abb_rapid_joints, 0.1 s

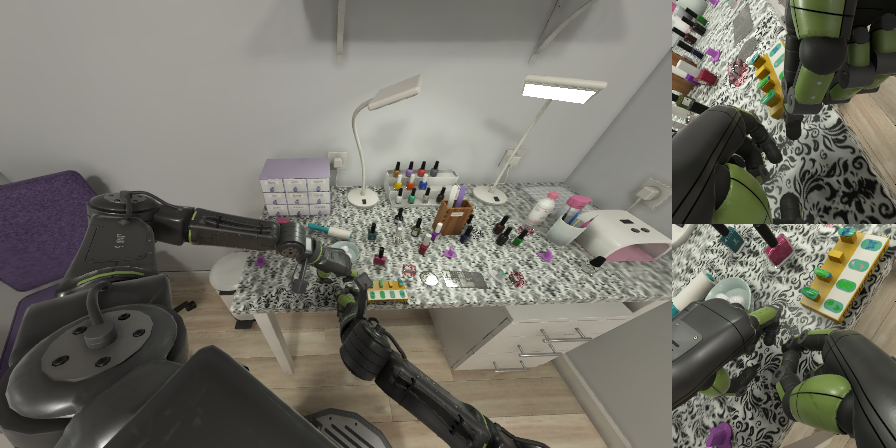R joints 33 2 -78 110 1 -79 146, 338 209 809, 11 88 -47, 78 -37 -51, 0, tips 33 78 95, 28 109 122, 5 40 64, -10 37 59, -22 37 55. L joints 69 71 -97 119 63 -33 -1, 409 233 768, 11 7 -99, -58 82 0, 17, tips 17 -24 106, 17 -69 108, 6 -43 75, -9 -40 66, -22 -39 60. Torso joints 357. Base. Head 31 42. Camera 93 46 1332, 63 38 -68, 52 -86 0
T_ROB_R: MoveAbsJ [33.0,1.5,-78.0,109.8,0.8,-79.1,146.0], vmax, fine, tool0;
T_ROB_R: g_MoveTo 0.0;
T_ROB_R: Set_thumb [32.8,78.3,94.6];
T_ROB_R: Set_index [28.2,109.2,121.9];
T_ROB_R: Set_middle [5.2,40.3,64.1];
T_ROB_R: Set_ring [-9.8,37.3,58.6];
T_ROB_R: Set_little [-22.1,37.3,54.7];
T_ROB_L: MoveAbsJ [68.9,71.1,-96.6,118.6,62.9,-33.0,-1.1], vmax, fine, tool0;
T_ROB_L: g_MoveTo 17.0;
T_ROB_L: Set_thumb [17.4,-24.3,106.2];
T_ROB_L: Set_index [17.0,-69.4,107.5];
T_ROB_L: Set_middle [5.8,-43.2,74.5];
T_ROB_L: Set_ring [-9.5,-40.0,66.1];
T_ROB_L: Set_little [-21.7,-38.8,59.7];
Set_torso [357.0];
Set_base [0.0,0.0,0.0];
Set_head [31.2,42.4];

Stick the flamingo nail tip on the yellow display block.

T_ROB_R: Set_thumb [32.8,77.8,94.9];
T_ROB_R: Set_index [27.5,109.0,121.4];
T_ROB_R: Set_middle [5.2,39.9,64.1];
T_ROB_R: Set_ring [-9.9,37.4,58.5];
T_ROB_R: Set_little [-21.8,37.3,54.9];
T_ROB_L: MoveAbsJ [68.8,71.3,-96.6,118.7,63.1,-32.9,-1.4], vmax, fine, tool0;
T_ROB_L: g_MoveTo 17.4;
T_ROB_L: Set_thumb [17.3,-24.1,106.2];
T_ROB_L: Set_index [17.0,-69.0,107.7];
T_ROB_L: Set_middle [5.7,-43.2,74.7];
T_ROB_L: Set_ring [-9.5,-39.9,66.1];
T_ROB_L: Set_little [-21.4,-39.3,59.3];
Set_head [31.1,42.4];
